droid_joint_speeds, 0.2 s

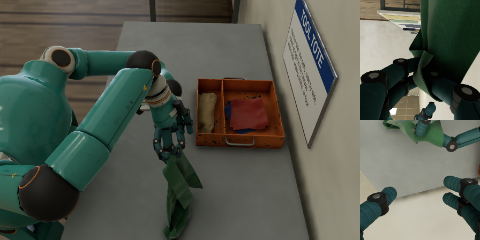R joints 142 64 -86 102 109 -90 -9, 483 -115 363, 33 0 -94, 22 97 8, 56, tips 0 -37 146, 12 36 147, -12 36 147. L joints 72 49 -43 113 -71 33 57, 447 -85 261, 3 -99 -17, 100 3 0, 0, tips 0 3 145, 12 -4 147, -12 -4 147. Torso joints 439. Base. Camera 500 -693 1022, -2 70 -71, 100 3 0

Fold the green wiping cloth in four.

[0.06, -0.03, 0.03, -0.15, 0.06, -0.11, -0.08, 0.56, 0.000, 0.000, 0.000, 0.000, 0.000, 0.000, 0.000, 0.000, 0.000, 0.13, 0.03, 0.03, -0.01, 0.02, 0.03, 0.12, 1.00, 0.000, 0.000, 0.000, 0.000, 0.000, 0.000, 0.000, 0.000, 0.000, -0.001, 0.000, 0.000, 0.00]
